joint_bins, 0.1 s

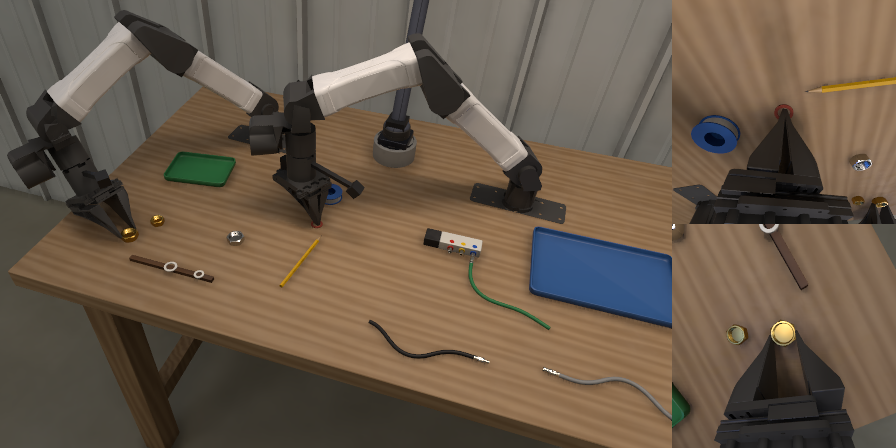R joints -30 46 74 68 61 73, 474 -404 818, 13 48 -87, 96 -27 -1, 29. L joints 63 48 61 71 92 -52, 296 -72 812, 3 2 -100, 91 -42 2, 0. Camera 1046 244 1541, -69 -26 -67, -37 93 3

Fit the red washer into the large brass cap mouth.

128 128 128 128 128 128 65 128 129 127 129 128 128 21
